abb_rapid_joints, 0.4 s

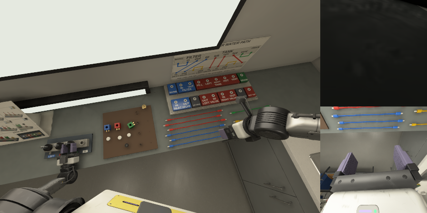R joints -46 139 18 135 84 -37 45, 370 -269 331, 7 5 -100, 52 -85 -1, 94. L joints -44 46 -20 77 -109 -77 -11, 143 560 68, 93 34 11, -34 94 0, 40. Torso joints 613. Base. Head 12 69. Camera 215 12 836, 36 8 -93, 21 -98 0
T_ROB_R: MoveAbsJ [-46.1,138.5,18.2,135.1,84.2,-37.5,45.4], vmax, fine, tool0;
T_ROB_R: g_MoveTo 94.0;
T_ROB_L: MoveAbsJ [-44.1,46.2,-19.9,76.7,-109.1,-76.5,-11.0], vmax, fine, tool0;
T_ROB_L: g_MoveTo 39.7;
Set_torso [612.7];
Set_base [0.0,0.0,0.0];
Set_head [12.1,68.7];

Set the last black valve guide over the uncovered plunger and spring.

T_ROB_L: g_MoveTo 55.7;
